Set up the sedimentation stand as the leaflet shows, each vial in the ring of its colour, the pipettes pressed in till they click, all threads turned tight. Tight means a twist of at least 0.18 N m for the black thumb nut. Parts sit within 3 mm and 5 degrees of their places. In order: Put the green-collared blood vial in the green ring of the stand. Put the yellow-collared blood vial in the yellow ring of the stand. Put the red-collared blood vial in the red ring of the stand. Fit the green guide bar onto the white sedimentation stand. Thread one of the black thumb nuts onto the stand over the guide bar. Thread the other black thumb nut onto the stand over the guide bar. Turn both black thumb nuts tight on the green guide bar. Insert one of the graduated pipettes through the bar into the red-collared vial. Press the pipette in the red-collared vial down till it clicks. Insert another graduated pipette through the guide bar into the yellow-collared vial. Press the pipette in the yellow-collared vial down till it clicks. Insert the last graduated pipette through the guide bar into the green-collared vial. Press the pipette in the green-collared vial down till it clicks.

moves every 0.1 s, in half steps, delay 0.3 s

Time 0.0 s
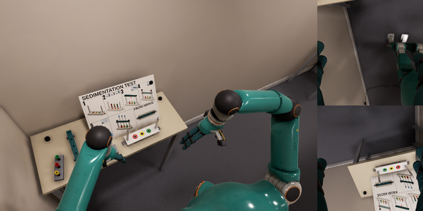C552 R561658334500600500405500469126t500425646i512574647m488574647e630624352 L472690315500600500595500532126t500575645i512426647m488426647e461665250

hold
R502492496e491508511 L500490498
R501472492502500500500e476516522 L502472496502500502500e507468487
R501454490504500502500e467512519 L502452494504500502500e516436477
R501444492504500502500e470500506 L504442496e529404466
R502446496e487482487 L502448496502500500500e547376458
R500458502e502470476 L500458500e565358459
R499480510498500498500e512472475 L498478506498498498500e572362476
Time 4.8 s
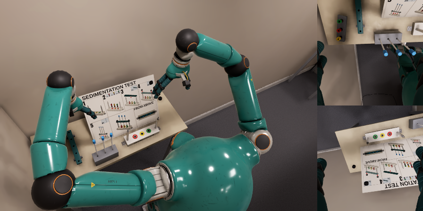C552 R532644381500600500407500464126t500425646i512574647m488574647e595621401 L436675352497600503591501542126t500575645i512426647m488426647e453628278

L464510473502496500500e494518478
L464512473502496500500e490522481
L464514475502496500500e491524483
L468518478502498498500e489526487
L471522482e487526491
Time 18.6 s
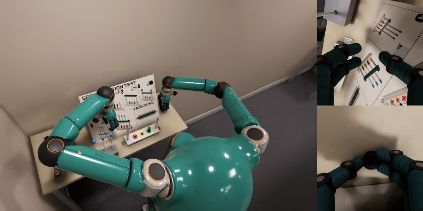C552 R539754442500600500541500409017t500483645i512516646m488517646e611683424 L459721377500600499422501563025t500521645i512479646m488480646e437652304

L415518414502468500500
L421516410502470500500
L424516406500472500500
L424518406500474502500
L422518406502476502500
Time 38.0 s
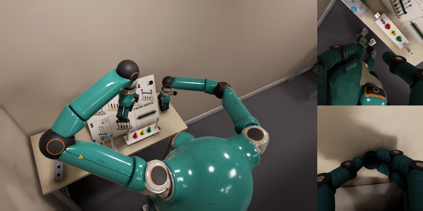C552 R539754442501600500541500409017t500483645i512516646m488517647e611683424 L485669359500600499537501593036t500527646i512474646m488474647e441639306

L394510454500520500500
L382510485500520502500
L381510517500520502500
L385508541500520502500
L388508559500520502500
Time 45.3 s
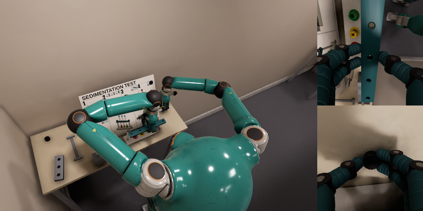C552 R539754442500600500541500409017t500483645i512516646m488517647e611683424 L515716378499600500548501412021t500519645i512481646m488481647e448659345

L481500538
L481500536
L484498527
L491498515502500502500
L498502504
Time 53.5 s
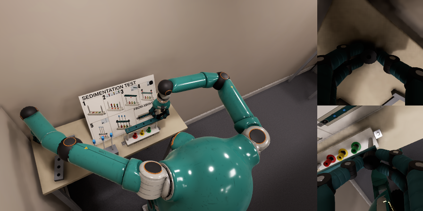C552 R528719400501600500600499510016t500483645i512516646m488516646e600664421 L381756374499600501547499588017t500517645i512483646m488483647e439683328

L502492502500498500500
L506482502m500508497
L520474498500492500500t500491497
L542474495500482500500
L558474493500474498500
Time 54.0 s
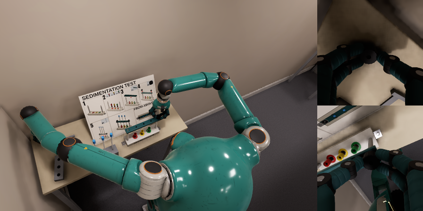C552 R528719400501600500600499510016t500483645i512516646m488516646e600664421 L382754374499600501546499589017t500517645i512483646m488483647e438681326

L576468494500462498500e487446435
L594462495498450498500t500489496i500507498m500510497
R500500502500500502500 L608460491500438498500t500490496i500506498m500509497
L612458493500428498500t500489496i500507498
L614456495500418496500t500488495i500508497m500511496
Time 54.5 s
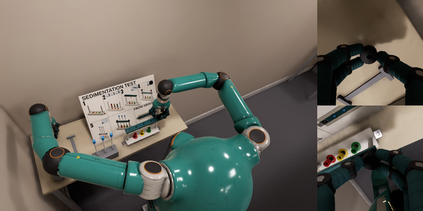C552 R528719400501600500600499510016t500483645i512516646m488516646e600664421 L398746373499600501518500598017t500517645i512483646m488484647e434669308

L614456499500414496500t500487495i500509497
L611460503498414496500
L609458507498412498500
L609458511500410498500
L609458513500410498500
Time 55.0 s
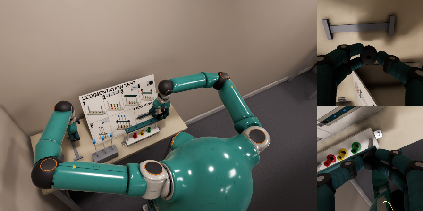C552 R528719400500600500600500510016t500483645i512516646m488516646e600664421 L428734371499600501448499585016t500517645i512483646m488484647e435659298

L608458520500412498500
L610458523498412498500e501490544
L612456525498416496500e504486554
L611456527500424498500e507488564
L607462528500432498500e512490571
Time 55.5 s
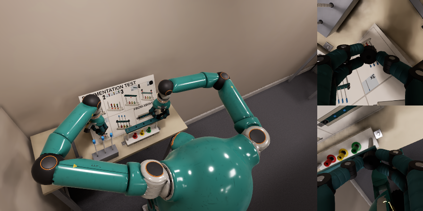C552 R528719400500600500600500510016t500483645i512516646m488516646e600664421 L457723375498600501402498521016t500517645i512483646m488484647e436656303

L600472526498444498500
L580486522500458498500
L549506514500474500500
L523514506500488500500t500490496i500507498m500510497
L506510502500496498500t500492497i500506498m500508497
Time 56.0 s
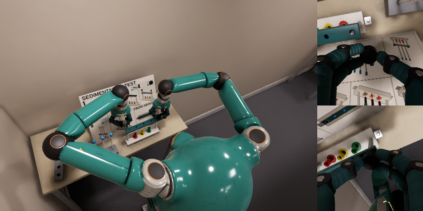C552 R528719400500600500600500510016t500483645i512516646m488516646e600664421 L484714382499600500406499466016t500517645i512483646m488484647e439654321

hold
hold
hold
L503500490
L508500479
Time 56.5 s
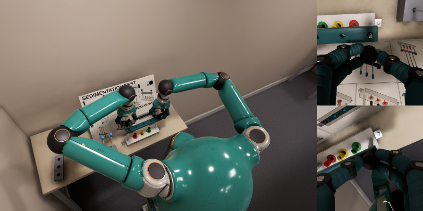C552 R528719400500600500600500510016t500483645i512516646m488516646e600664421 L487716382499600500408500461017t500517645i512483646m488483647e439655324

L510500475
L508500477
L503504486
L502510496
L500514500
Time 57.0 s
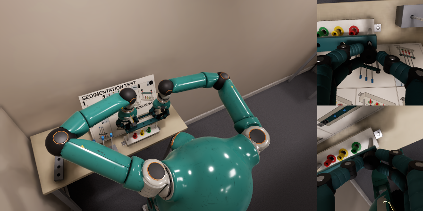C552 R528719400500600500600500510016t500483645i512516646m488516646e600664421 L488716377500600501408500461017t500517645i512483646m488483647e439654321

L500516500
L500516500
L500512502
L500506502
Lt500491497m500509497
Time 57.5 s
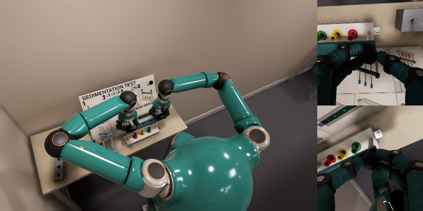C552 R528719400500600500600500510016t500483645i512516646m488516646e600664421 L489720377500600500408500461017t500517645i512483646m488483647e438655321

Lt500489496i500508498m500510497
Lt500488495
R500500500500508500500 L498502502500508500500i500509497m500511496
R500500502500550500500 L498502502500548500500
R500502504500594500500t500511496m500491497 L498502504500592500500e500502502
R500502504500616500500 L500502504500616500500
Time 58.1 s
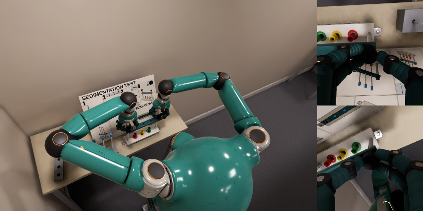C552 R528719400500600500600500508016t500483645i512516646m488516646e600664421 L489720377500600500407500463017t500517645i512483646m488484647e438656321

R500500504500622500500e502488500 L500502504500620500500
R502502504498622500500 L502502504500620500500
R502502504500624500500 L502502504502622500500
R502500502500622500500e502486498 L504500502502622500500e500502502
R502502502500622500500 L504500502500622500500
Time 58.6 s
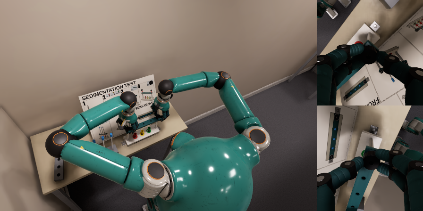C552 R528719400500600500560500420017t500483645i512516646m488517646e601662421 L489720377500600500417500556016t500517645i512483646m488484646e438657322

R502502502498624500500 L504502502500622500500
R502502502500622500500e502486498 L504502500500620500500
R502502502500622498500 L504500500500622500500
R504502502500622498500 L504502498500620500500e500502502
R504502502500622500500 L504502498500620500500
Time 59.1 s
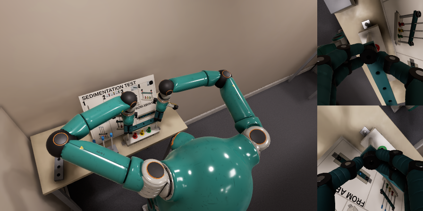C552 R529719400500600501454500411016t500483645i512516646m488517646e601659421 L489720377499600500514500599016t500517645i512483646m488484646e438659322

R502502500500624500500e502482498 L504500496500620500500
R502502500500622500500 L502500496500620500500
R502502500500622500500 L502502496500620500500
R502502500500622498500e500482494 L500500494500620500500e500502496
R502502500500622498500 L500500494500622500500
